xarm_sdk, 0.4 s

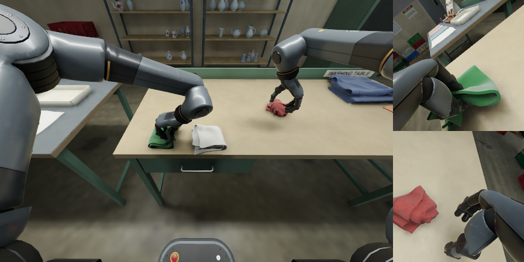R 637 -376 910, 24 10 -96, -44 -88 -20, 55, tips 17 11 124, 27 82 125, 6 82 125, -16 82 121. L 515 119 844, 10 14 -99, -13 -98 -15, 5, tips 16 -33 123, 24 -54 126, 6 -55 125, -13 -49 120. Base. Head 0 45. Camera 131 0 1237, 71 0 -71, 0 -100 0
right.set_servo_cartesian([637.1, -376.2, 909.9, -168.3, -9.8, -28.4])
right.set_gripper_position(483)
right.move_thumb(17.0, 11.2, 123.6)
right.move_index(26.8, 82.4, 124.7)
right.move_middle(5.6, 82.0, 124.5)
right.move_ring(-15.7, 82.2, 121.1)
left.set_servo_cartesian([514.6, 119.0, 844.1, -171.5, -4.5, -8.0])
left.set_gripper_position(41)
left.move_thumb(16.3, -33.5, 123.4)
left.move_index(24.1, -54.1, 125.8)
left.move_middle(5.6, -55.2, 124.6)
left.move_ring(-12.8, -48.9, 119.6)
base.move(0.0, 0.0, 0.0)
head.move(0.1, 45.1)

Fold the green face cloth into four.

right.set_servo_cartesian([637.0, -376.2, 909.7, -168.3, -9.8, -28.4])
right.set_gripper_position(482)
right.move_thumb(16.7, 10.8, 123.8)
right.move_index(26.5, 83.2, 124.3)
right.move_middle(5.6, 81.9, 124.6)
right.move_ring(-15.9, 81.7, 121.0)
left.set_servo_cartesian([511.6, 127.4, 854.9, -173.8, -4.3, -9.3])
left.set_gripper_position(2)
left.move_thumb(21.4, -70.1, 106.2)
left.move_index(22.2, -29.9, 114.6)
left.move_middle(5.6, -44.1, 118.8)
left.move_ring(-12.2, -47.2, 118.7)
